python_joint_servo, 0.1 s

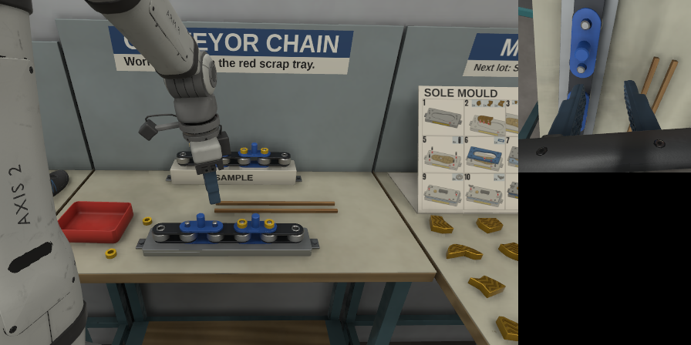R joints 11 6 122 -7 49 67, 451 -98 113, 3 -10 -99, 96 28 0, 38. Torso joints 422. Camera -73 -183 457, 87 -1 -50, 0 -100 2
arm.servo_j([0.194, 0.106, 2.138, -0.123, 0.857, 1.171])
arm.gripper.move(0.038)
torso.move(0.422)

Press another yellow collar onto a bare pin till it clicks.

arm.servo_j([0.084, 0.135, 2.131, -0.084, 0.852, 1.258])
